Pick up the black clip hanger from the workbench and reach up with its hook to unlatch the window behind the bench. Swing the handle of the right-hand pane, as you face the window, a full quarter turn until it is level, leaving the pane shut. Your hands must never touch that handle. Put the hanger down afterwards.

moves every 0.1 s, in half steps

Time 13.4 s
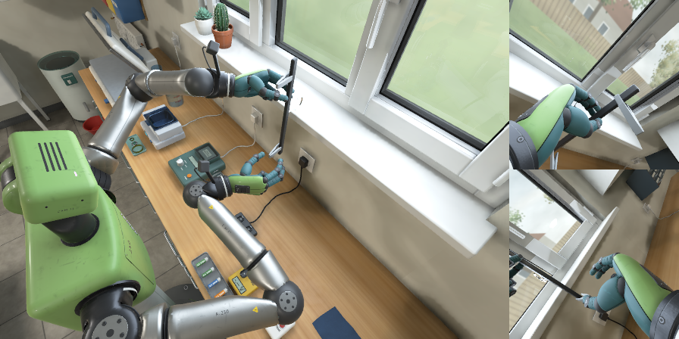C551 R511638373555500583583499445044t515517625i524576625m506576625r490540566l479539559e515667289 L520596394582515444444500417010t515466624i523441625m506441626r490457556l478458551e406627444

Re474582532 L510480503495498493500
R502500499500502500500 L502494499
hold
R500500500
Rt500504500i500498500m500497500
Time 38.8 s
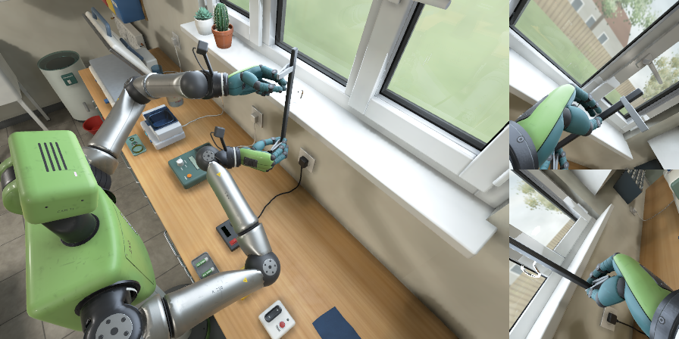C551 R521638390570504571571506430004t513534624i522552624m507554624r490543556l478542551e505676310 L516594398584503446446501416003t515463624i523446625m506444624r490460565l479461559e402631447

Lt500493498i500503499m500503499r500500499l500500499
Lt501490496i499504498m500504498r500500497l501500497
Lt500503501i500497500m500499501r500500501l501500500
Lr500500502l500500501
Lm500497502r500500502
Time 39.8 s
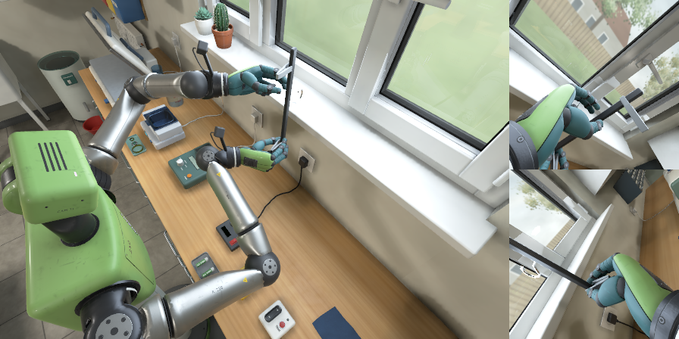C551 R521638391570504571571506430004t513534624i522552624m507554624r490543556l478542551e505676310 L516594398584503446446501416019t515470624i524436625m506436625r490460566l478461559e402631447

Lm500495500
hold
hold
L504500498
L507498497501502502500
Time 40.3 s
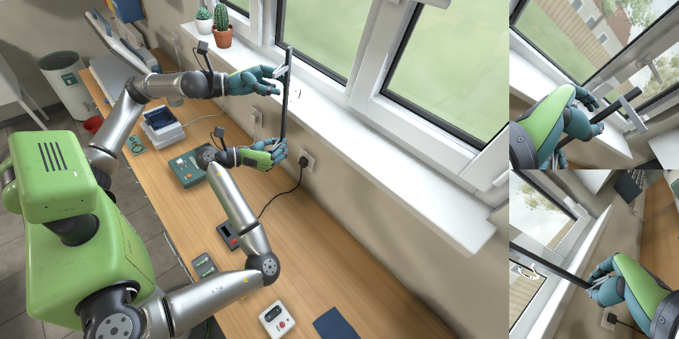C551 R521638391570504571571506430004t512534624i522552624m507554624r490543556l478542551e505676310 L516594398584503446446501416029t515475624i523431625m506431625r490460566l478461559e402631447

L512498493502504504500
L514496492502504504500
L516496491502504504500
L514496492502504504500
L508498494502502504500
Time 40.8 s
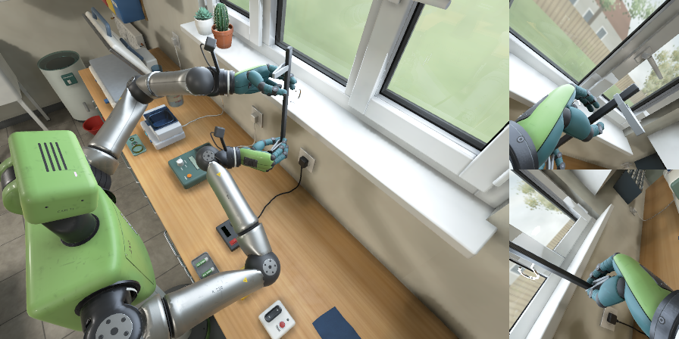C551 R521638391570504571571506430004t512534624i522552624m507554624r490543556l478542551e505676310 L520593396582507443443500418029t515475624i523431625m506431625r490460566l478461559e405629446

L505498496
L504498498
hold
hold
Lt500498500i500503500m500503500
Lt500496500i500505500m500505500
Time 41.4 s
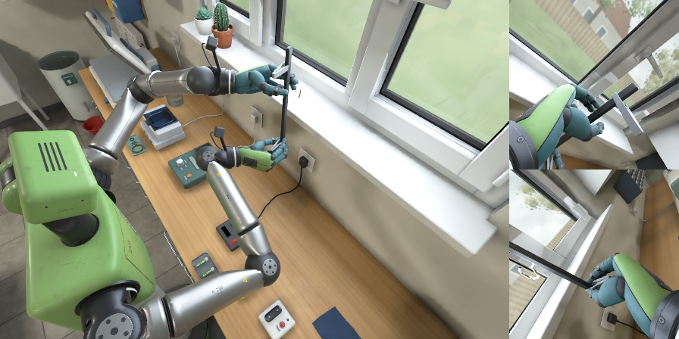C551 R521638391570504571571506430004t512534624i522552624m507554624r490543556l478542551e505676310 L521593395582508443443500418027t515474624i523432625m506432625r490460566l478461559e406629445

Lt500496500i500505500m500505500
Lt500496500i500505500m500505500
Lt500497500i500505500m500505500
Lt500497500i500505500m500505500
Lt500497500i500505500m500505500
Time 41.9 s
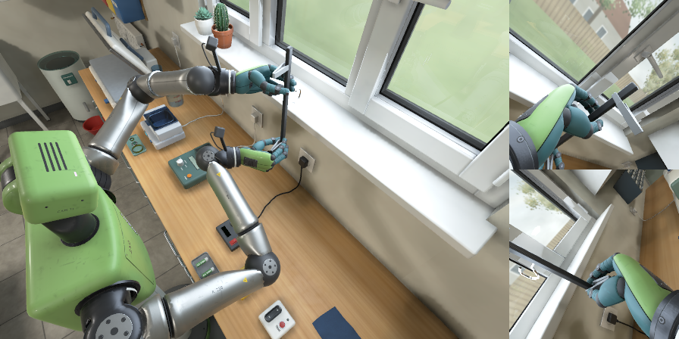C551 R521638391570504571571506430004t512534624i522552624m507554624r490543556l478542551e505676310 L521593395582508443443500418014t515469624i524440625m506440625r490460566l478461559e406629445

Lt500496500i500504500m500504500
Lt499496500
Lt500492498i499504499m500504498
Lt501483494i498508497m500508496r500500497l501500498
Lt503477491i498511495m499511494
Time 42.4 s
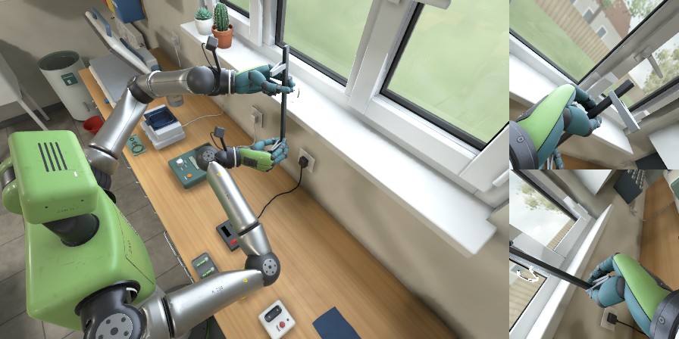C551 R521638391570504571571506430004t511534623i522552624m507554624r490543556l478542551e505676310 L521593395582508443443500418003t515463623i523445625m506445624r490460565l479461559e406629445

Lt502484493r500500497l501499497
Lt501487495i499510496m500506498r500500497
Lt501487495m500505498l501500498
Lr500500497l500500498
Lt501487495i498509497l500500498
Lt501490497i498507498m500503499r500499497l500500498
Lt500492497l500499498
Lt500494498i498504498m500502499
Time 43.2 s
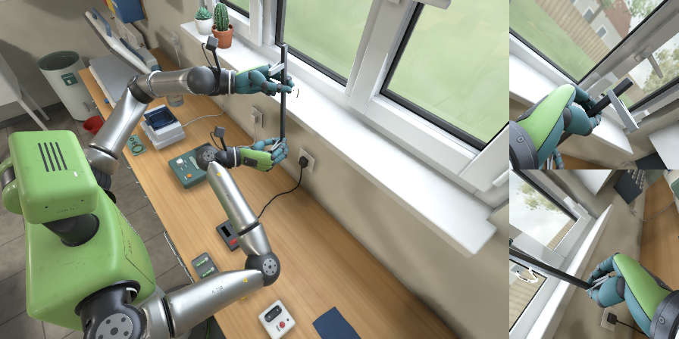C551 R521638391570504571571506430004t511534623i522552624m507554624r490543556l478542551e505676310 L521593395582508443443499418000t516459622i524448624m506451622r490459558l479460553e406629445

Rt507531486m498481488 Lt500497499i500502499m500500499r500500501l500500501
Lt500500499i501500500m500499500
Lt500501500i501499500m500499500r500501501
R500500500 Lt500501500i500498500m500498500
Lt500502500i500497500m500497500
Lt500506500i500492500m500491501r500500501l500500501
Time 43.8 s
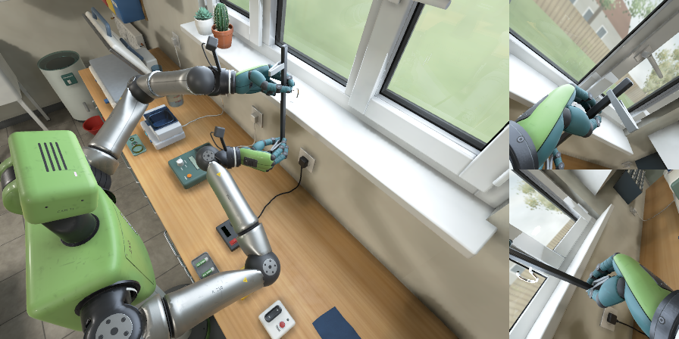C551 R521638391570504571571506430004t511534623i522551624m506554624r490543556l478542551e505676310 L521593395582508443443500418001t516462622i524445624m506448622r490460559l478460554e406629445

Lt500511501i500489501m500487502r500500502l501501502
Lt500511502i500490501m500488502l501502503
Lm500492502r500500502l501501503
Lt500502501r500500502l500500502
Li499499500r500500502l500500502
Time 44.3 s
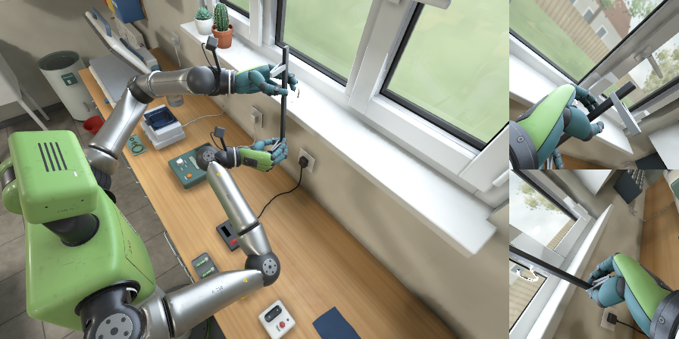C551 R521638391570504571571506430004t511534623i522552624m506554624r490543556l478542551e505676310 L521593395582508443443500418025t516473624i524433625m506433625r491460563l479461558e406629445

Lr500500502
L494502502499500498500t499500500r500500502
L491502504498498494500l500499501
L486504508495496493500r500500502
L484504509494496492500r500499501
L486504508494496492500
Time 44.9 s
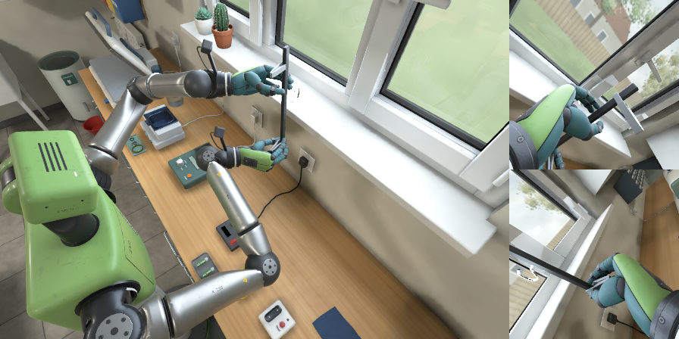C551 R521638391570504571571506430004t511534623i522552624m506554624r490543556l478542551e505676310 L518593397583503444444500417025t515473624i523433625m506433625r491460565l479461559e404632447

L492502506
L496500502499500498500
hold
hold
hold
L505502496t500498500m500501500e501494497
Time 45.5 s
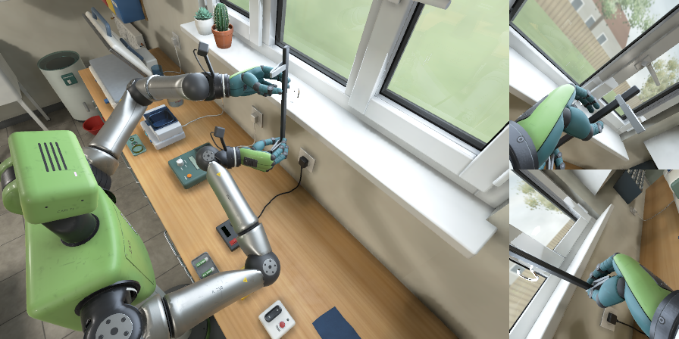C551 R521638391570504571571506430004t511534623i522552624m506554624r490543556l478542551e505676310 L517593398584499445445500416025t515473624i523433625m506433625r491460566l479461559e403633448

L508502494t501490498i500504499m500504499r499500499l500500499
Lt500498500i500501500m500501500r499500500l500501500
L502500499t501491498i500505499m500505499r500500499l500500499
Lt500502501i500500501m500501501r500500501l500500501
Lt500499501i500503501m500504501
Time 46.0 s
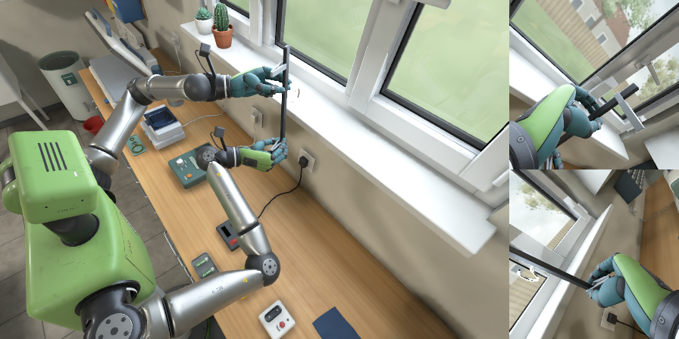C551 R521638391570504571571506430004t511534623i522552624m506554624r490543556l478542551e505676311 L518594397584499445445500416014t515466623i523436625m506437625r490460565l478461559e404632447

Lt500505501i500503500m500499500
Li500506500
Li500506500
Lt500499500i500503500
Lt501489497i499503498m500505498r500500499l501500499
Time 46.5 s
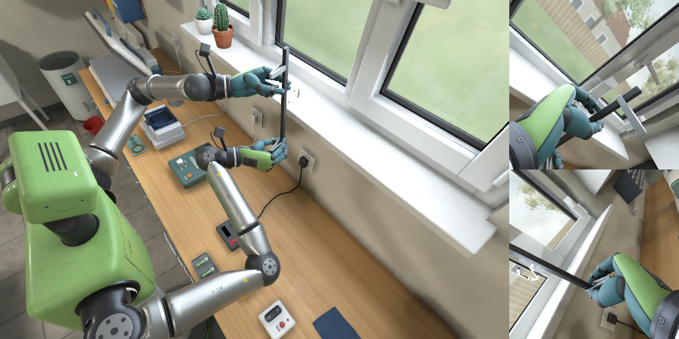C551 R521638391570504571571506430004t511534623i522552624m506554624r490543556l478542551e505676311 L518594397584499445445500416017t515471624i524442626m506436625r490460566l478461560e404632447

Lt502479494i499506497m500509497r500500497l501500497
Lt502475491i498511495m499512496
Lt502478492i498513495r500500497l501500497
Lt502478492i498514495r500500497l501500497
Lm500509496
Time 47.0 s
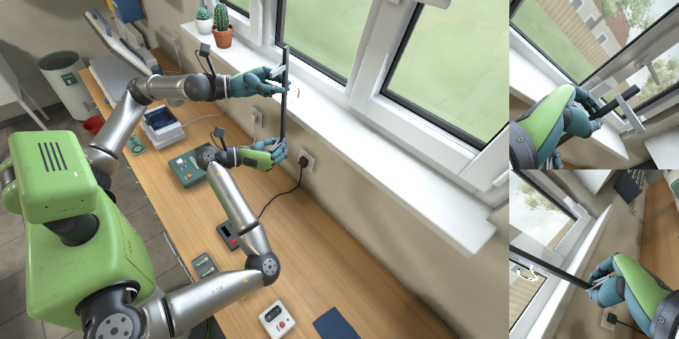C551 R521638391570504571571506430004t511534623i522552624m506554624r490543556l478542551e505676311 L518594397584499445445500416010t515467624i524441625m505441624r490460562l479461556e404632447

Lr500500497l500500498
Lt502477491l500500498
Lr500499497l500500498
Rt505524491i498485492m499485491
Rt502509498i499495498m500495498 Lr500499498l500499498
Rt500499500i502500500m499500500
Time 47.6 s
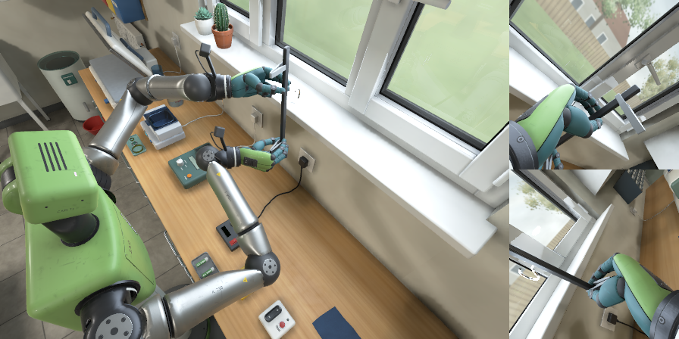C551 R521638391570504571571506430004t510533623i518552624m507553624r490543556l478542551e505676311 L518594397584499445445500416010t515467624i524441625m506441624r490459558l479461553e404632447

Ri504501500m499502500
Rt501499500i501502500m499502500 Lr499499499l500499499
Rt501499500i500502500m500502500
Rt501495500i500508500m500507500r500499501l500499501
Rt503490500i501514501m500513500r500500503 Lr500498499l500499500
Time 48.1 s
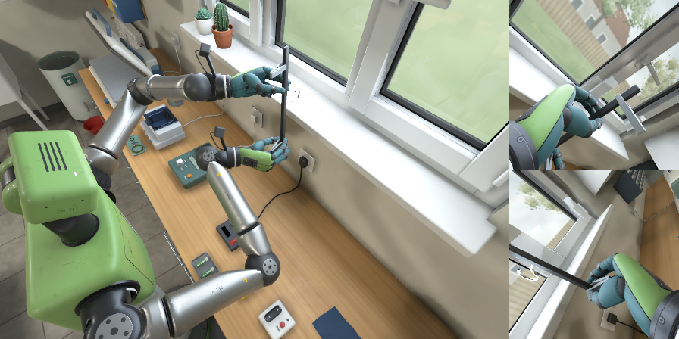C551 R521638391570504571571506430013t511530624i522556624m506558625r490543556l478541551e505676310 L518594397584499445445500416010t515467624i524441625m506441624r490458556l478459551e404632447

Rt503486500i501518501m500517500r500498506l500499504
Rt503484501i501519501m500518501r500499503l501499503
Rt502490500i501514500m501513500r500497504l501499506
Rt501495500m501507500r500498504
Rl500499504
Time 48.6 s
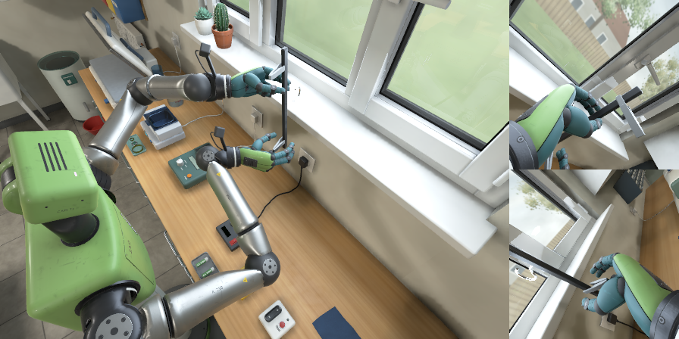C551 R521638391570504571571506430054t515512624i524581625m506581625r490540563l479539557e505676310 L518594397584499445445500416010t515467624i524442625m506441624r490457556l478458551e404632447

Rr500500502l500500502
Rr500501501
Rr500501501
R499500498 Lt504477491m499510495
R491500489e496512502
R484500476e483542507
R472500464e465574514
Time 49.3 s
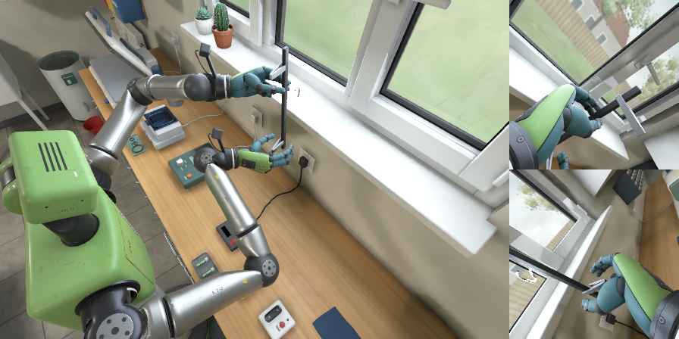C551 R519638388570504571571506430055t515512624i524582625m507581625r490540566l478539559e503680311 L518594397584499445445500416010t515467624i524442625m506441624r490457556l478458551e404632447

R465500452e451590518
R464500444e448584515
R469500439e454568508
R486500439e475548493
R506500437500502500500e496530474 L499502498
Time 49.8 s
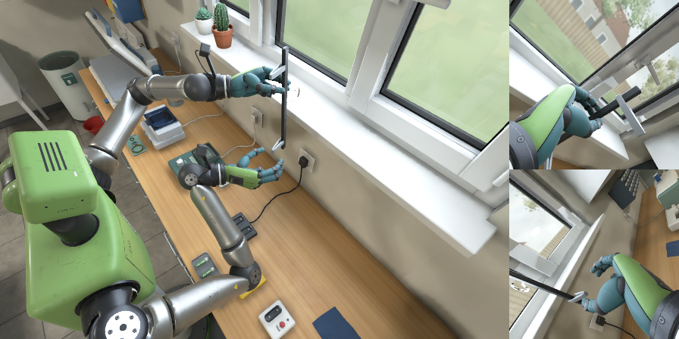C551 R512638373570505572571506430055t515512624i524582625m507582625r490540566l478539559e492699313 L518594397584499445445500416010t515467624i524442625m505441624r490457556l478458551e404632447

R533500432e513522453 L491516495504500505500
R551500429e522520439 L483534490511502511500
R560500430e524518432 L470552484518504518500
R562500429e520518429 L461568479523506525500
R560500430e518516428 L457576474524506527500
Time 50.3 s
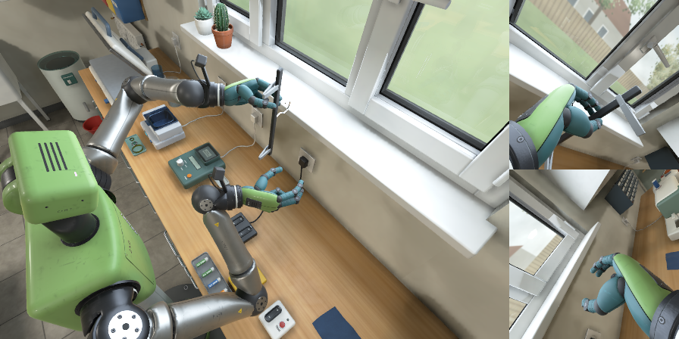C551 R523638356570505571571506430055t515512624i524582625m507582625r490540566l478539559e497705297 L513603394582513444444503417010t515467624i524442625m505441624r490457556l478458551e398632449

R560500430e513514427 L457578474524506527500
R559500433e510514431 L459578474526506526500
R554500437e506510435 L459578474527506528500
R539500454e503508454 L459576474527506528500
R526500470e500504470 L459578474527506528500
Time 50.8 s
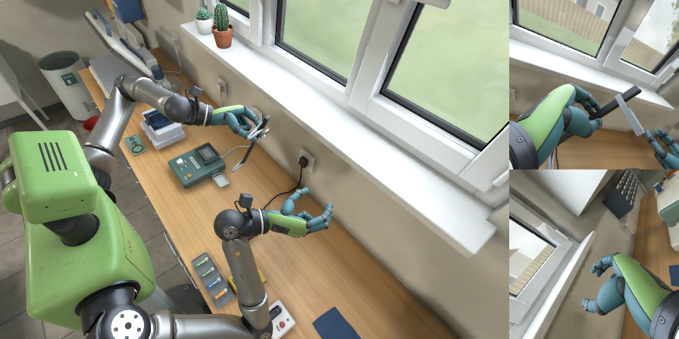C551 R539638337570505571571506430055t515512624i524582625m507582625r490540566l478539559e500708279 L500628386570549448438507422010t515467624i524442625m505441624r490457556l478458551e393630449

R513500488 L460578476524506527500
R503500497 L461578473525508529500
L458578472525508529500
L461578473524506527500e518484491
L461578473526506526500
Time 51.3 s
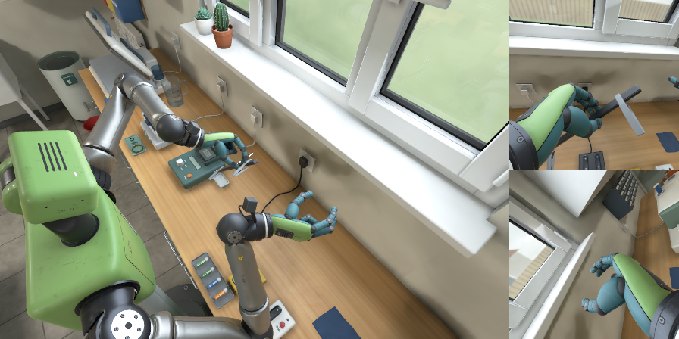C551 R540638336570505571571506430055t515512624i524582625m507582625r490540566l478539559e500708278 L488650379551575459431508428010t515467624i524442625m505441624r490457556l478458551e395628448

L461578473527506528500
L460580471527506528500
L460580471525506529500e548482476
L460582471525506529500e555480471
L461580473526506526500
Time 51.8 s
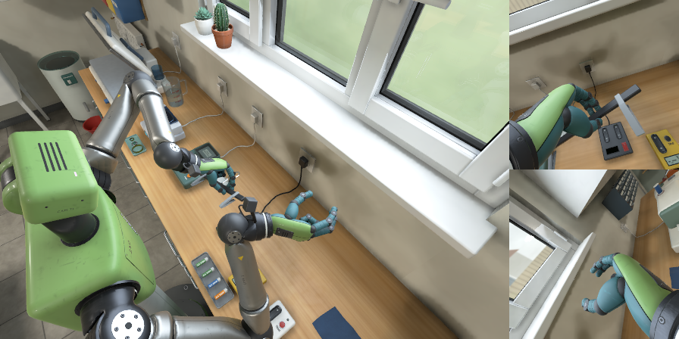C551 R540638336570505571571506430055t515512624i524582625m507582625r490540566l478539559e500708278 L477673372528593477425506434010t515467624i524442625m505441624r490457556l478458551e407624443

L460582471527506528500
L460580471527506528500
L461580473524506527500e578498448
L462580477523506525500e577504445
L465576484519504520500e567516453
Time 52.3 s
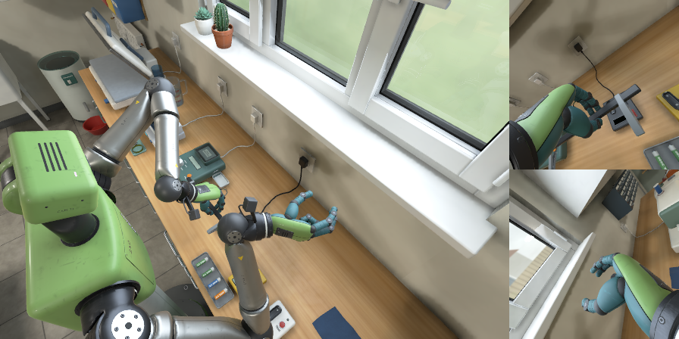C551 R540638336570505571571506429055t515512624i524582625m507582625r490540566l478539559e500708278 L466695365504600499421502439010t515467624i524442625m505441624r490457556l478458551e427623431

L466574492516502517500
L469570504511502511500
L471568514507502506500t504477491m500511494
L473564520502500504500
L477562523502500504500e504538509
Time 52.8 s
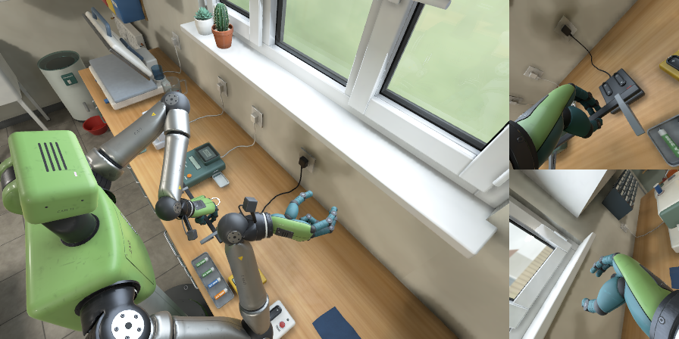C551 R540638336570505571571506430055t515512624i524582625m507582625r490540566l478539559e500708278 L457715367494600507420500440010t516467624i524442625m506441624r490457556l478458551e436633427

L475564523502498504500e504536509
L475562523502498504500
L477560523
L479556522501500502500
L483542516
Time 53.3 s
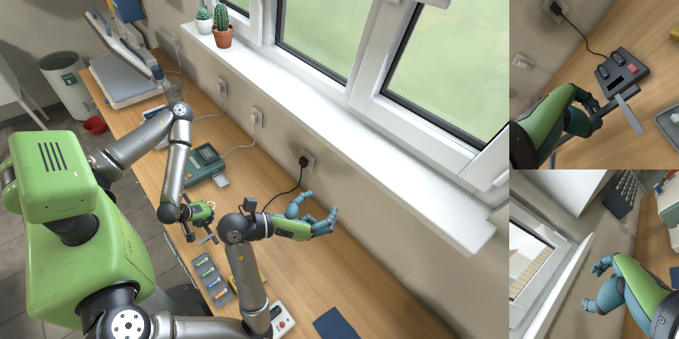C551 R540638336570505571571506430055t515512624i524582625m507582625r490540566l478539559e500708278 L451731373492599508420498440010t516467624i524442625m506441624r490457556l478458551e436645430

L489524511
L495510504
hold
hold
hold
L501502502
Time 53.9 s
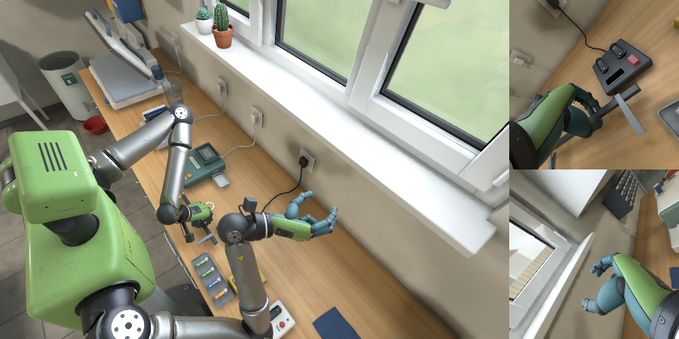C551 R540638336570505571571506430055t515512624i524582625m507582625r490540566l478539559e500708278 L450735374492599508420498440010t516467624i524442625m506441624r490457556l478458551e436647431

L501506502e503498497
L499510503
L499510503499502498500
L499510503
L500510500498500496500
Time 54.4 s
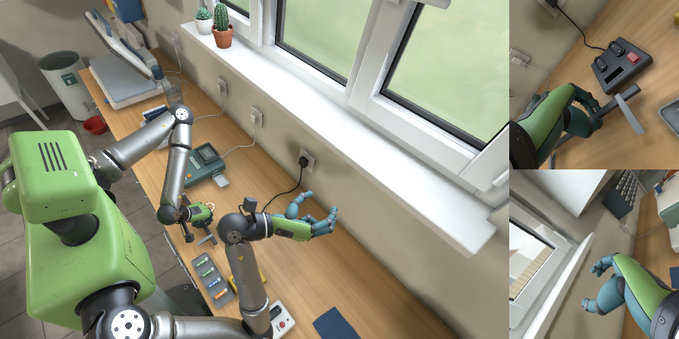C551 R540638336570505571571506430055t515512624i524582625m507582625r490540566l478539559e500708278 L450737375493599508420499440010t516467624i524442625m506441624r490457556l478458551e436648431

L499510498
L500508500499502498500
L500508500
L500508500
L500506500
